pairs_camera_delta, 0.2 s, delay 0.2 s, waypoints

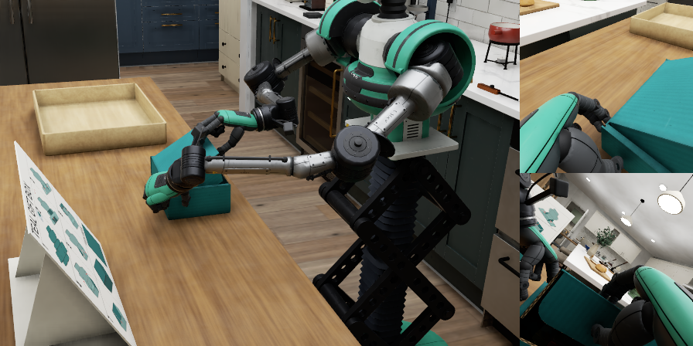R -128 -60 1606, -66 74 10, -68 -55 -48, 30, tips 15 24 124, 24 70 125, 6 70 125, -10 40 65, -21 40 58. L -202 65 1523, 16 52 84, 97 8 -24, 42, tips 15 -18 124, 24 -75 125, 6 -75 125, -10 -40 67, -21 -40 59. Base. Camera 1552, 2 -92 -39

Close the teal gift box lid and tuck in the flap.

R: position x=+10 y=+20 z=+11 rotation rx=-2.0 ry=-2.4 rz=+4.4 grip=+2 thumb thumb_x=+0 thumb_y=-1 thumb_z=+0 index index_x=+0 index_y=+1 index_z=+0 middle middle_x=+0 middle_y=+1 middle_z=+0 ring ring_x=+0 ring_y=+0 ring_z=+0 little little_x=+0 little_y=+0 little_z=+1 | L: position x=-1 y=+1 z=+0 rotation rx=+0.0 ry=+0.4 rz=+0.2 grip=+1 thumb thumb_x=+0 thumb_y=+0 thumb_z=+0 index index_x=+0 index_y=+0 index_z=+0 middle middle_x=+0 middle_y=-1 middle_z=+0 ring ring_x=-1 ring_y=+0 ring_z=-1 little little_x=+0 little_y=+0 little_z=-1 | base forward=+0 left=+0 turn_left=+0.0
